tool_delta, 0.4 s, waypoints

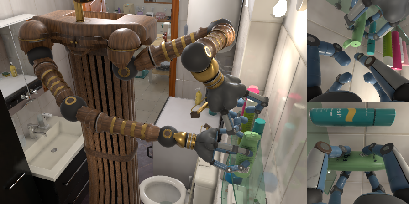R 324 605 653, 96 5 -26, -15 -71 -69, 50, tips 0 -38 178, 32 -3 178, -4 32 178, -35 4 178. L 294 467 660, 63 77 5, -70 54 46, 14, tips 0 0 178, 34 0 132, 0 -34 132, -34 0 132. Camera 713, 0 52 86, 100 0 0

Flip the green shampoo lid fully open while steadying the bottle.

R499500500500499500530t500483501i520502501m504520501r483497501 L511516452500499500501t500501501i500500500m500500500r500500500
